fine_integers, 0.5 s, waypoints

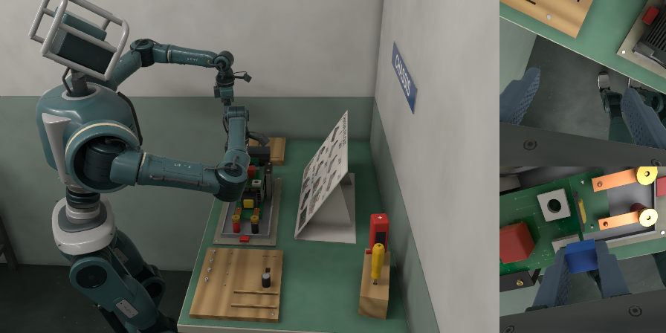R 457 -32 153, 0 -1 -100, -44 -90 1, 27. L 524 298 214, 0 0 -100, -24 -97 0, 84. Base. Camera 44 -1335 995, 28 81 -51, 94 -35 -4
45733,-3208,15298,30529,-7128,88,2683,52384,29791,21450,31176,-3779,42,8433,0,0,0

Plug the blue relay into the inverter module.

45972,-1070,14643,30560,-6995,89,38,52361,29754,21507,31169,-3779,42,8433,41,3,4
